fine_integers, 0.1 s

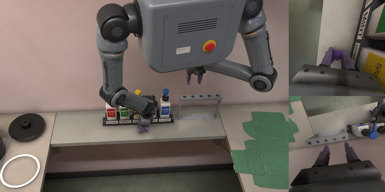R 224 -194 303, 0 0 -100, 21 98 0, 50. L 206 108 22, 5 24 -97, 98 -21 0, 31. Base. Camera -826 390 1336, 69 -20 -70, -27 -96 1
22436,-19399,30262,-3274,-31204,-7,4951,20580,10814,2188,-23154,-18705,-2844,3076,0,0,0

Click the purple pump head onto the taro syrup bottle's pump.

22439,-19386,30238,-3274,-31203,-8,4951,20545,10830,3673,-23198,-18657,-2850,0,-3,9,0
